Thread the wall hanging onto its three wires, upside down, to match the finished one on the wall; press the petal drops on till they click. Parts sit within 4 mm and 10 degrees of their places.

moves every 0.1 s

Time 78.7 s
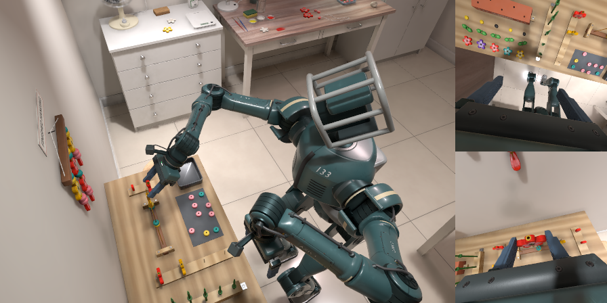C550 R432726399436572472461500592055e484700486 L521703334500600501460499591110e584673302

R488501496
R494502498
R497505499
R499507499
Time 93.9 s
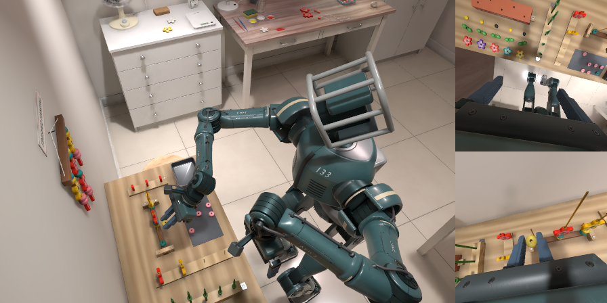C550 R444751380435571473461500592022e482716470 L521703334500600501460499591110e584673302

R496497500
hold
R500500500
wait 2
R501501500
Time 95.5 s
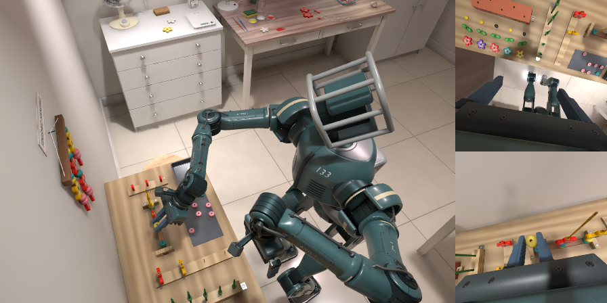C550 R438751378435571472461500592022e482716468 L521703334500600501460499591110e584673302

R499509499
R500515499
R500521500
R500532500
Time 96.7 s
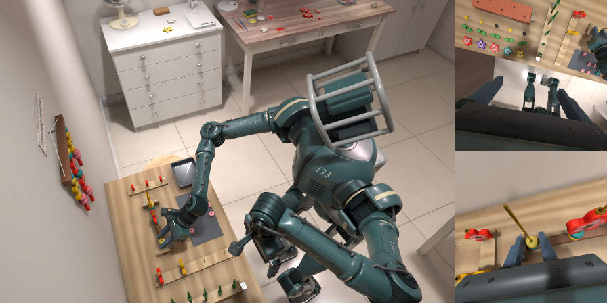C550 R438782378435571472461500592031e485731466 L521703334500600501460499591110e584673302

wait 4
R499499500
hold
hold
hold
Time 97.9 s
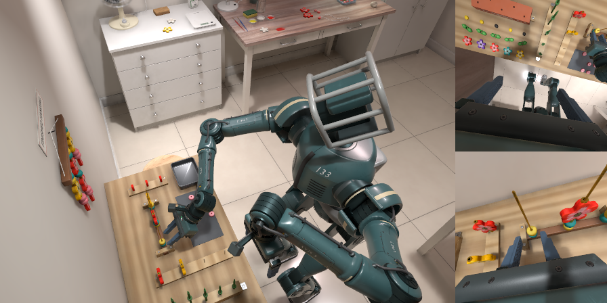C550 R446778380435571472461500592042e484730469 L521703335500600501460499591110e584673302

R522479473
R519484462
R517491456
R516496457
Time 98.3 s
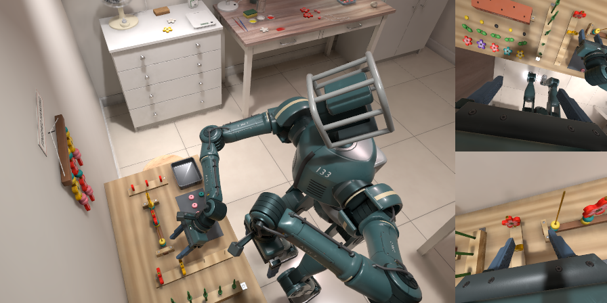C550 R455770365435571473461500592068e485728455 L521703334500600501460499591110e584673302

R512500466
R507502478
R503502489
hold
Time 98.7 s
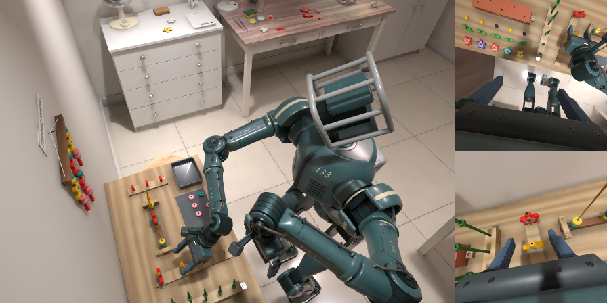C550 R458771354435571473461500592068e488728444 L521703334500600501460499591110e584673302

hold
hold
R500506500
R500513500
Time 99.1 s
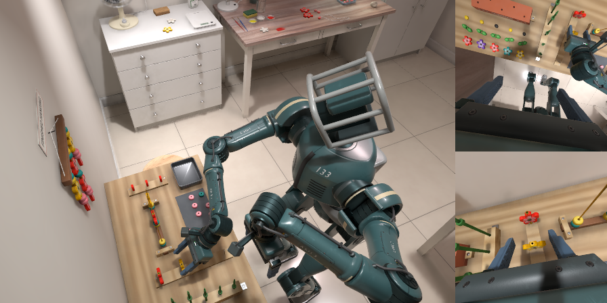C550 R458773354435571472461500592068e489728444 L521703334500600501460499591110e584673302

R500520500
R500524500
R501521500
R501515500500500500477
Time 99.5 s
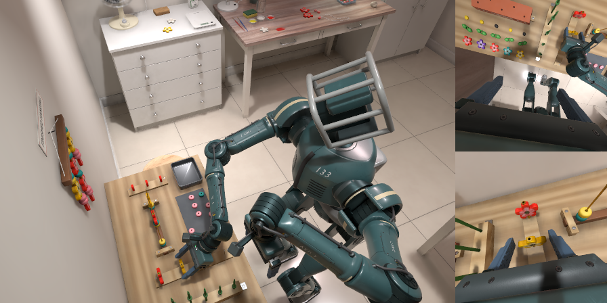C550 R459781354435571472461500592068e490733444 L521703334500600501460499591110e584673302

R500509501
hold
hold
hold
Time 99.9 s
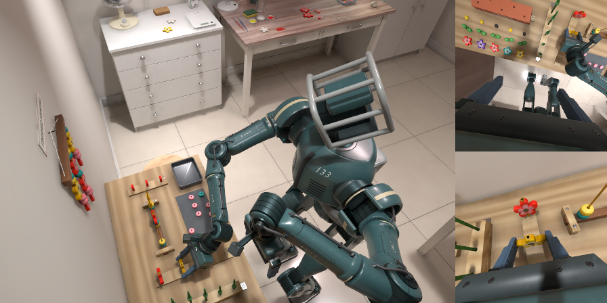C550 R458783354435571472461500592055e490734444 L521703334500600501460499591110e584673302

R500492500
R500483500e496487502
R499473500e495483501
R499467502
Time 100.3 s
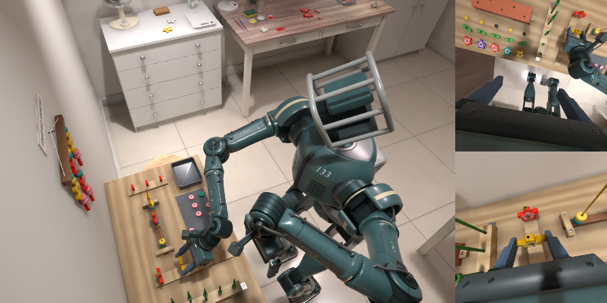C550 R458774354435571472461500592055e489730444 L521703334500600501460499591110e584673302

R495462510
R491461521
R486463532
R483466538
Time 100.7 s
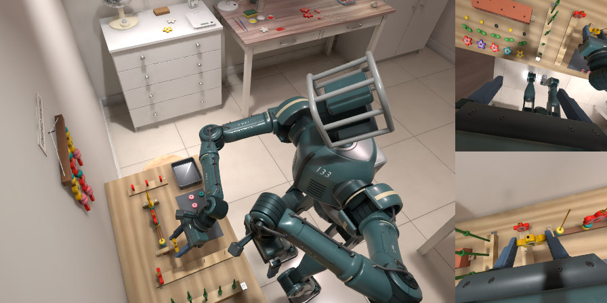C550 R454758365435571472461500592055e485722453 L521703334500600501460499591110e584673302

R482468541
R483469539500500500500
R486476531
R490484521
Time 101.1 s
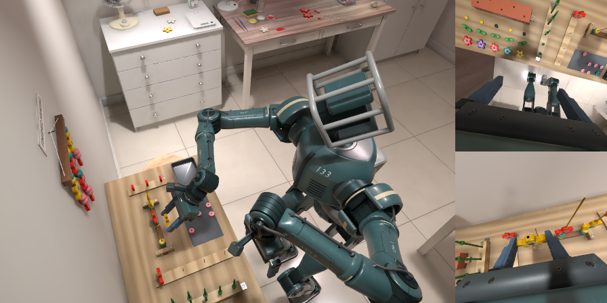C550 R447746380435571472461500592055e482716469 L521703335500600501460499591110e584673302

R495492510
hold
R500500500
hold
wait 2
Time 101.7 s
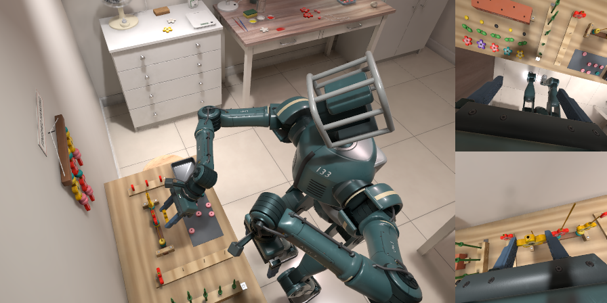C550 R446745382435571472461500592055e482715471 L521703334500600501460499591110e584673302

R493500497499500500500
R485501494
R482501493
R483501493
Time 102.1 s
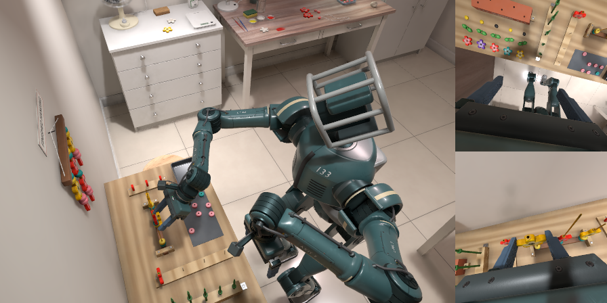C550 R440745379435571472461501592055e482715469 L521703334500600501460499591110e584673302

R489501495
R494502498
R497505499
R499507499
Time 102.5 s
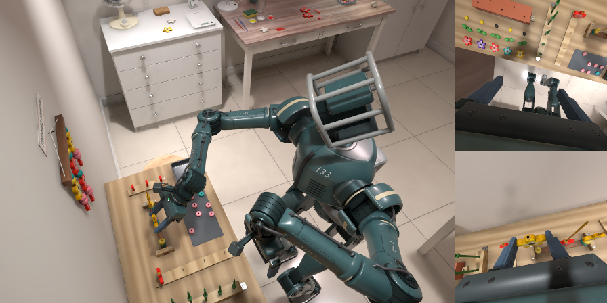C550 R438747378435571472461501592055e482716468 L521703334500600501460499591110e584673302

R500508500
R500508500
R500505500
hold
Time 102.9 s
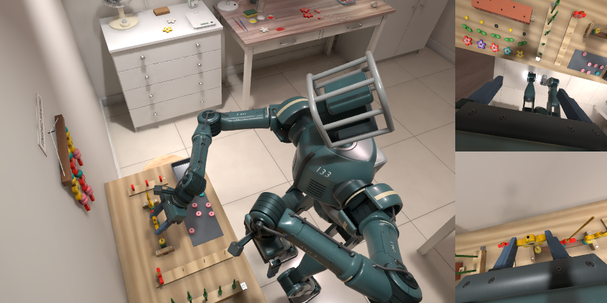C550 R438750378435571472461501592055e482717468 L521703334500600501460499591110e584673302

hold
R500510500
R500523500
R500539501
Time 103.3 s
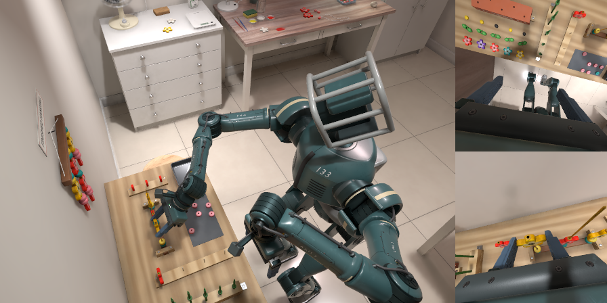C550 R438756378435571472461501592055e482720468 L521703334500600501460499591110e584673302

R500548501
R500543500
R500529500500500500512
R501515500
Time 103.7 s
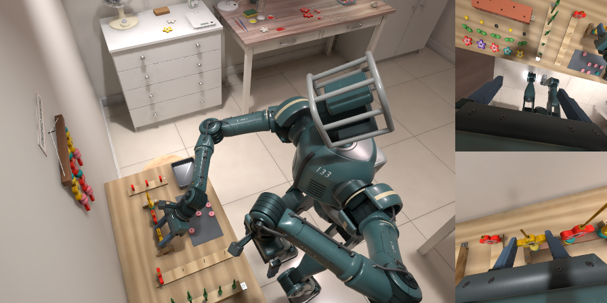C550 R438772378435571472461501592061e484728468 L521703334500600501460499591110e584673302

hold
hold
hold
hold
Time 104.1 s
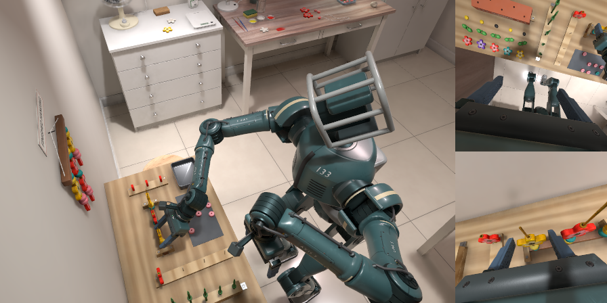C550 R438773378435571472461501592067e484729468 L521703334500600501460499591110e584673302

hold
hold
hold
hold
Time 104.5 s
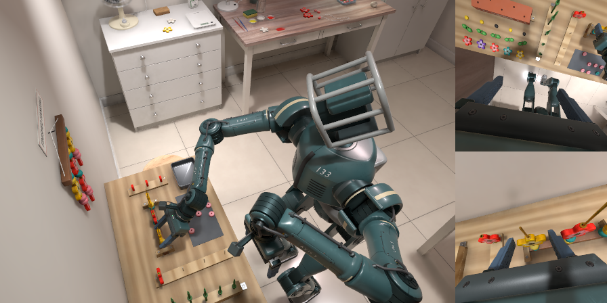C550 R438773378435571472461501592067e484728468 L521703334500600501460499591110e584673302

R511500505
R523500512500500500464
R529503523
R530505532e502500533
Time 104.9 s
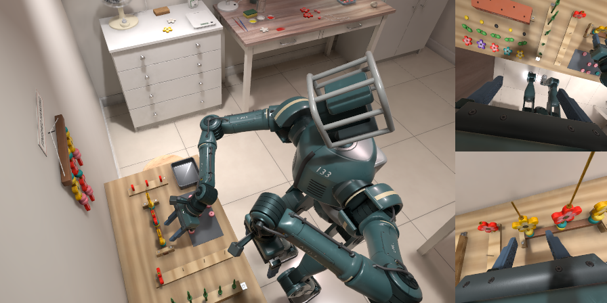C550 R448773385435570472461501592053e484729474 L521703334500600501460499591110e584673302

R527508541
R522509546
R520511548
R520511548
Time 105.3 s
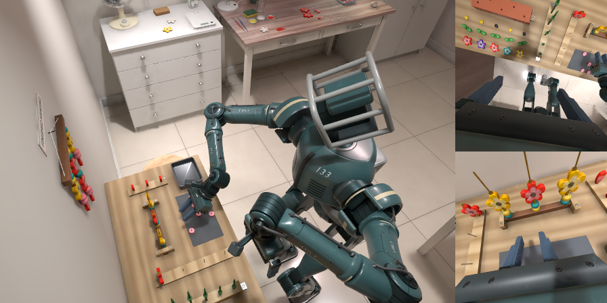C550 R457777405435571471461501592031e487730493 L521703334500600501460499591110e584673302

R521511549501500500500
R521510548
R521510548
R519510546
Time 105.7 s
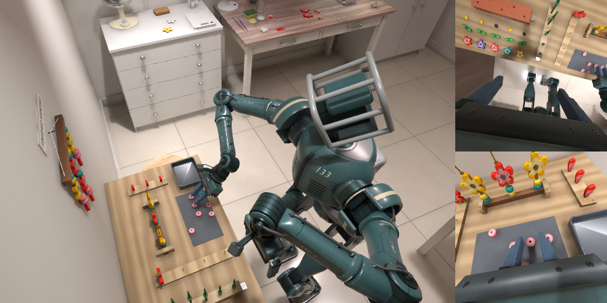C550 R467781426435571472461500592031e497728513 L521703334500600501460499591110e584673302

R515508536
R510505523
R505503511
R502501504
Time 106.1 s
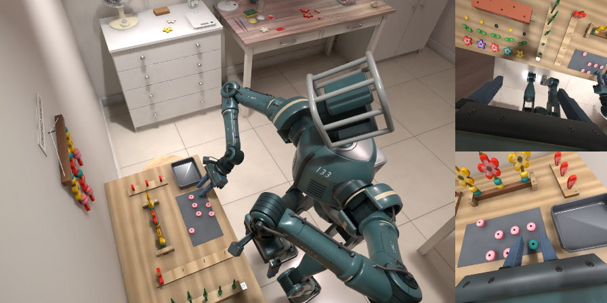C550 R470783435435571472461501592031e504726523 L521703334500600501460499591110e584673302

hold
hold
R499507500
R499514499
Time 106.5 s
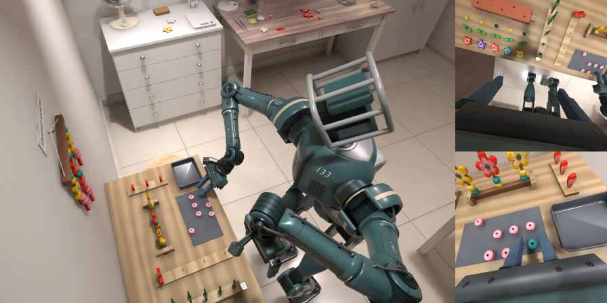C550 R470785435435571472461500592031e504726523 L521703334500600501460499591110e584673302

R500518499
R500516499500500500487
R500510500
R500504500
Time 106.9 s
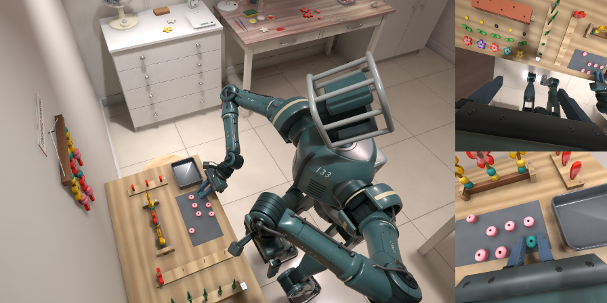C550 R470791435435571472461500592023e504729522 L521703334500600501460499591110e584673302

hold
R500502500500500500493
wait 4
R501495500
R499485499
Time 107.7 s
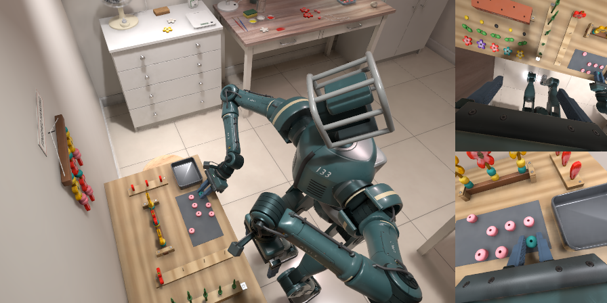C550 R470790435435571472461500592022e504729522 L521703334500600501460499591110e584673302

R493471494
R486461487
R479458481e484484485
R474458477e481484480
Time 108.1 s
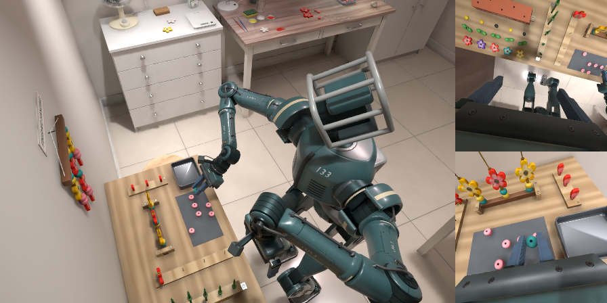C550 R465775430435571472461500592022e500724519 L521703334500600501460499591110e584673302

R473459475
R473460474
R472460474
R473460475
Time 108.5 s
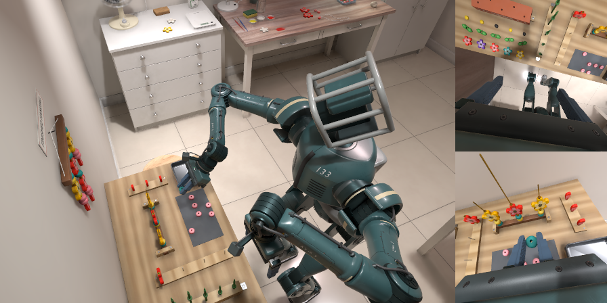C550 R453758419435571472461500592022e492718509 L521703334500600501460499591110e584673302

R473460475
R473460475
R473461474
R474464474
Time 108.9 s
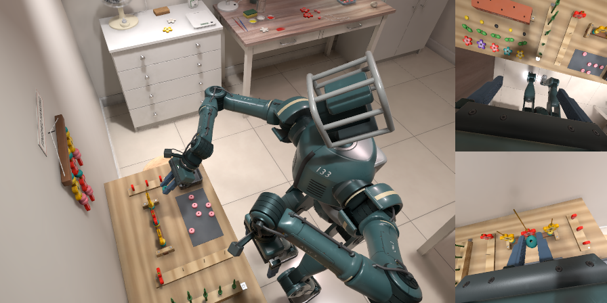C550 R441740407435571472461500592022e486712496 L521703334500600501460499591110e584673302

R480472478
R487482483
R494492491
hold
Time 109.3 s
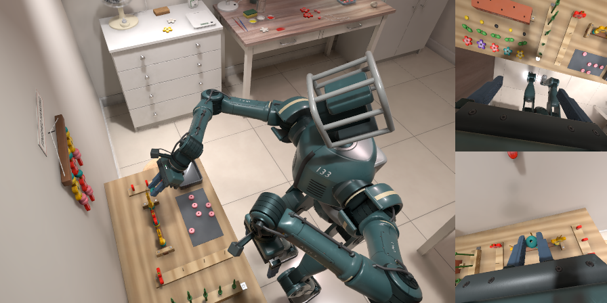C550 R435731400435571472461500592022e484708487 L521703334500600501460499591110e584673302

hold
hold
hold
R491501496
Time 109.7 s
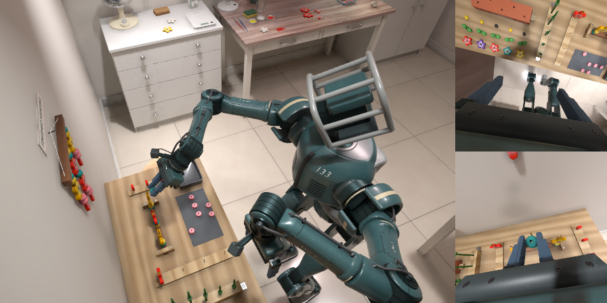C550 R434731400435571472461500592022e484708487 L521703334500600501460499591110e584673302

R483502493
R486503494
R493503497
R498504499
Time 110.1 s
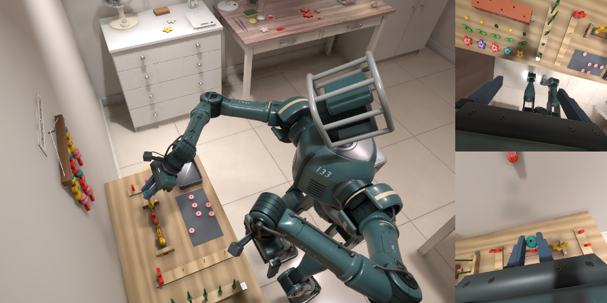C550 R429733398435571472461500592022e483708484 L521703334500600501460499591110e584673302

R499508499
R499515499
R500522500
R500533500
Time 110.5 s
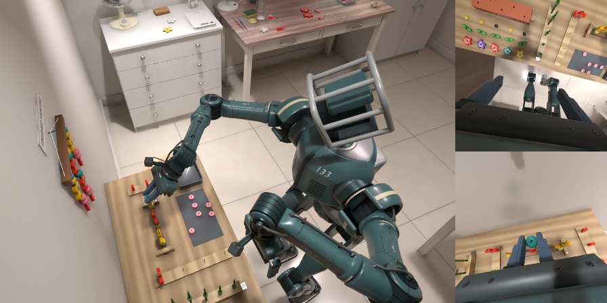C550 R429740397435571472461500592022e483711484 L521703334500600501460499591110e584673302

R500541500
R500545500
R500543500e502515503
R500533500
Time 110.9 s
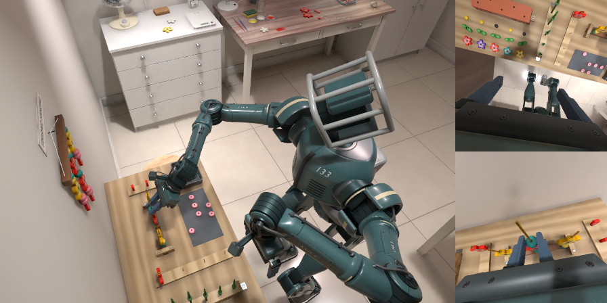C550 R429759397435571472461500592022e484719485 L521703334500600501460499591110e584673302

R501521501500500500510
R501510500500500499509
R500503500
hold
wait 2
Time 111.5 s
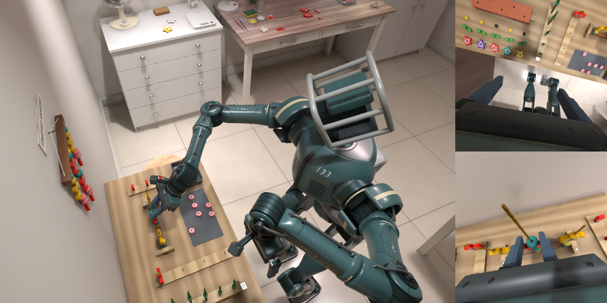C550 R429763397435571472461500592031e484721485 L521703334500600501460499591110e584673302

R511499505
R523500507500500500537
R530502498
R530504483
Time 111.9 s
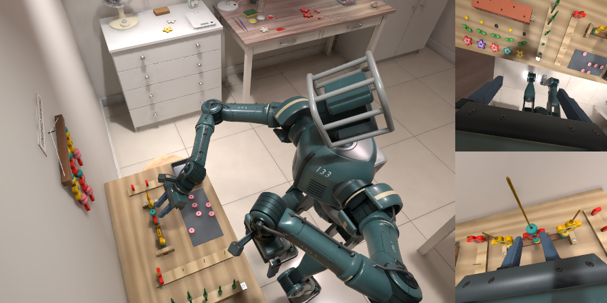C550 R438763398435571472461500592041e484722488 L521703335500600501460499591110e584673302

R526505467
R521506457
R519507454
R518507454
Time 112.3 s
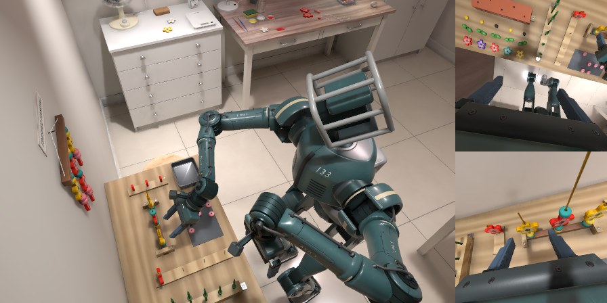C550 R448766382435571472461500592068e483724472 L521703334500600501460499591110e584673302

R518506454
R516506454
R506506454
R493506456
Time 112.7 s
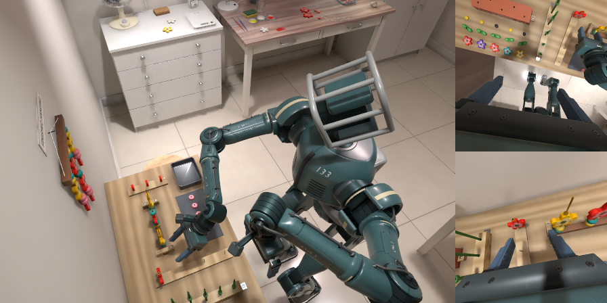C550 R453768362435571473461500592068e486726451 L521703334500600501460499591110e584673302

R478506462
R468505470
R470503480
R479502488
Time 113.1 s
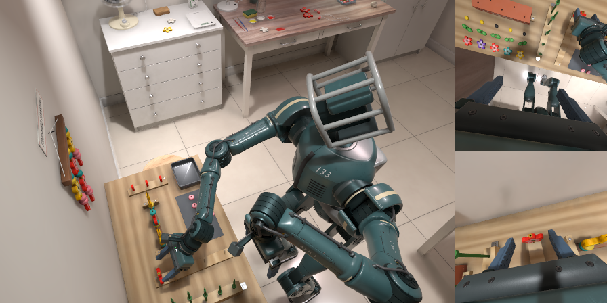C550 R443771348435571473461500592068e491726437 L521703334500600501460499591110e584673302

R489500495
R496500499
hold
hold
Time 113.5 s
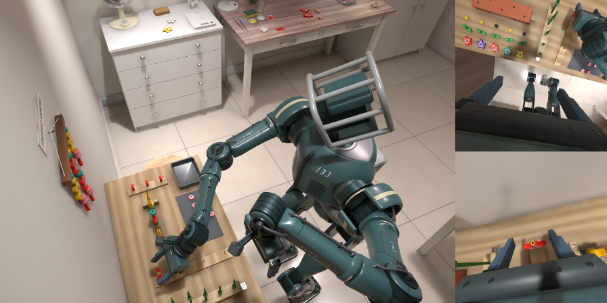C550 R440771346435571472461500592068e492726435 L521703334500600501460499591110e584673302

R499505500
R499512500
R500520500
R500524500
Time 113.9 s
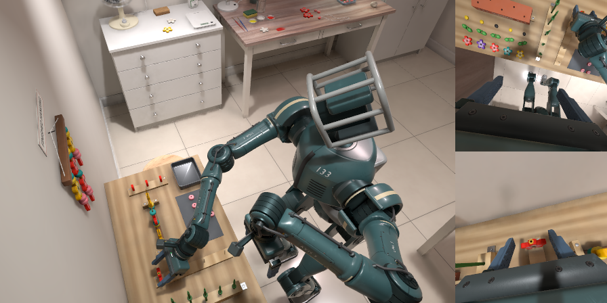C550 R440777346435571472461500592068e493729434 L521703334500600501460499591110e584673302

R500521500
R500515500500500500477
R500508500
hold
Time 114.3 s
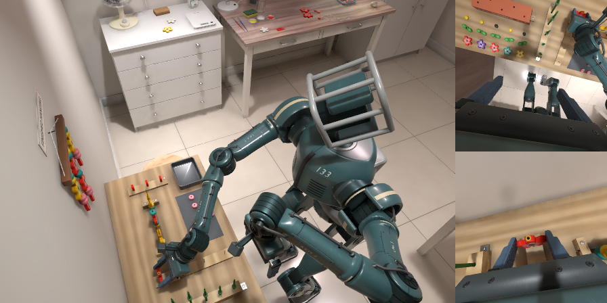C550 R440782346435571472461500592056e495732433 L521703334500600501460499591110e584673302

R500502500
hold
hold
R500493500
R500484500
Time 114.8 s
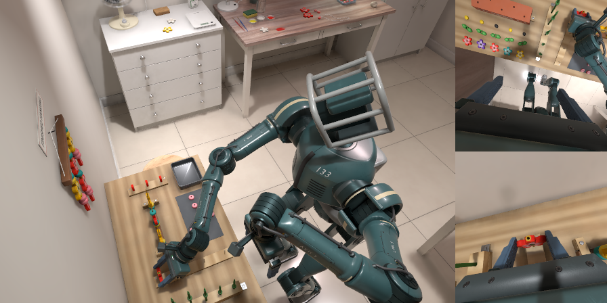C550 R440781346435571472461500592055e495732433 L521703334500600501460499591110e584673302

R500473500
R501466501
R507463506e490481512
R516463512e487480518
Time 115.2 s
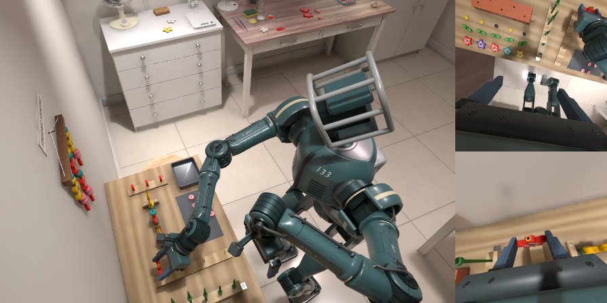C550 R442766348435571472461500592055e491725436 L521703334500600501460499591110e584673302

R525466519
R530469524
R526470529
R518470533
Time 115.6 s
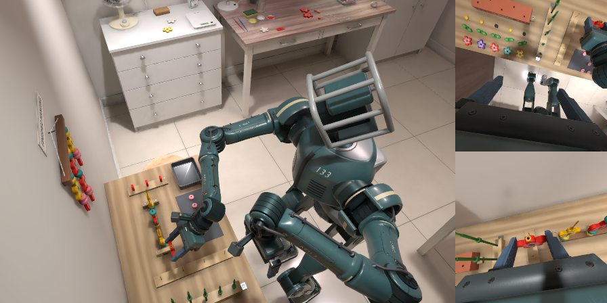C550 R453752359435571472461500592055e486719448 L521703334500600501460499591110e584673302

R503472537
R491474540
R484475541
R482475541
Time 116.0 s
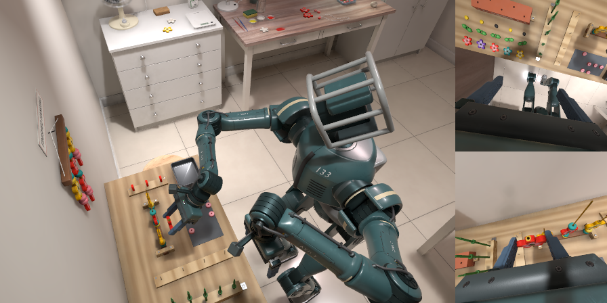C550 R450741376435571472461500592055e482714464 L521703334500600501460499591110e584673302

R481475541
R481475540
R481476540
R482477538
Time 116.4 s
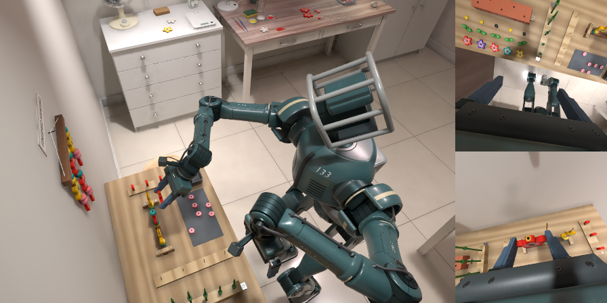C550 R441730394435571472461500592055e482710480 L521703334500600501460499591110e584673302

R486481529
R491488519
R496494509
hold
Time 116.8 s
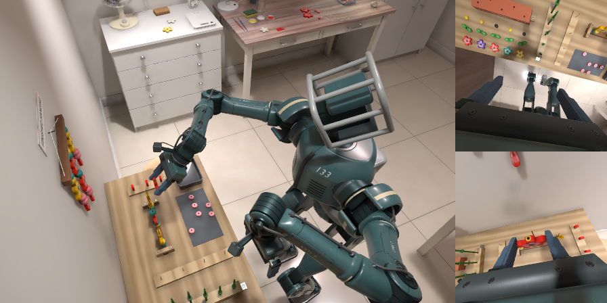C550 R438726401435571472461500592055e484708487 L521703334500600501460499591110e584673302

R500500500
hold
R499500500
R492500497
R485501494499500500500
R482501493
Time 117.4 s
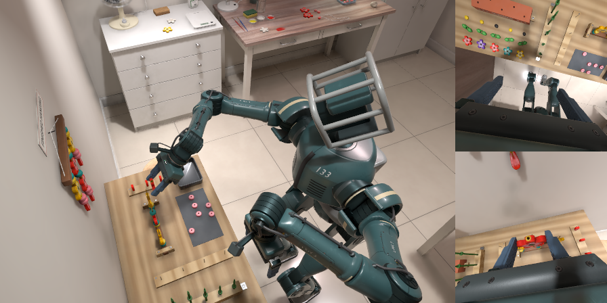C550 R435726400435571472461501592055e483708486 L521703334500600501460499591110e584673302

R483501493
R489502495
R494503498
R497505499
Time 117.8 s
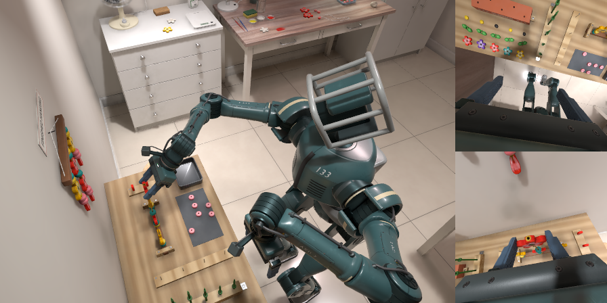C550 R429727398435571472461501592055e483709483 L521703334500600501460499591110e584673302

R499507499
R500508500
R500507501
R500504500
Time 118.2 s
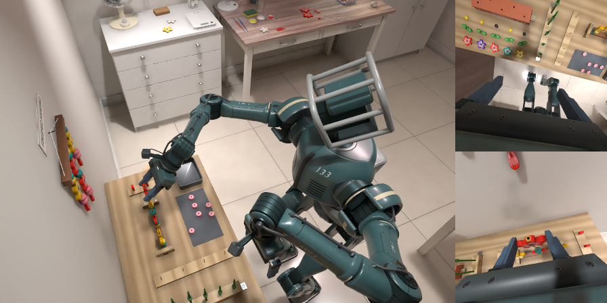C550 R429730398435571472461501592055e483710483 L521703334500600501460499591110e584673302

R500501500
R500500500
hold
R500501500
R500506500
